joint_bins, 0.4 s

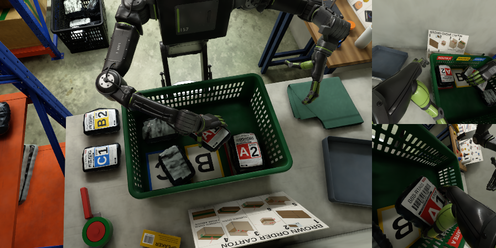R joints 77 27 -81 83 106 -68 -88, 497 -18 174, 33 14 -93, -65 76 -11, 96, tips 15 -12 122, 22 114 119, 4 112 122, -12 111 120, -28 107 100. L joints 3 69 20 118 96 -72 50, 411 302 326, -3 -72 -69, -98 -12 16, 96, tips 15 36 106, 22 -130 107, 4 -131 108, -12 -131 104, -31 -125 83. Torso joints 456. Base. Camera 835 -171 1087, -40 7 -91, 18 98 -1

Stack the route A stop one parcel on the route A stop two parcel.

136 91 122 96 107 154 191 253 128 127 128 128 128 128 128 128 128 128 127 129 128 128 128 128 128 128 128 128 128 128 255 128 128 128 128 128 128 128 128 128 128 128 128 128 128 128 128 128 128 128
